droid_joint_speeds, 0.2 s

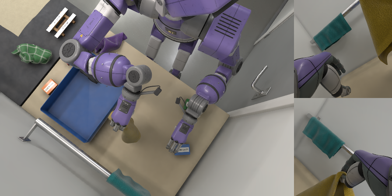R joints 95 20 -67 121 24 -109 71, 502 5 338, 38 -5 -92, 92 4 38, 0, tips 13 45 122, 19 59 126, 3 58 126, -12 51 122. L joints 9 23 -2 129 5 -47 19, 477 221 133, 54 -2 -84, -84 3 -54, 40, tips 15 -19 124, 21 -74 126, 4 -75 125, -12 -74 121. Torso joints 482. Base. Camera 498 108 1302, -13 -7 -99, -44 90 0

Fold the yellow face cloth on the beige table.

[0.00, 0.00, 0.00, 0.00, 0.00, 0.00, 0.00, 1.00, 0.000, 0.000, 0.000, 0.000, 0.000, 0.000, 0.000, 0.000, 0.000, 0.000, 0.000, 0.000, 0.00, 0.00, 0.00, 0.00, 0.00, 0.00, 0.00, 0.58, 0.000, 0.000, 0.000, 0.000, 0.000, 0.000, 0.000, 0.000, 0.000, 0.000, 0.000, 0.000, 0.000, 0.000, 0.000, 0.00]
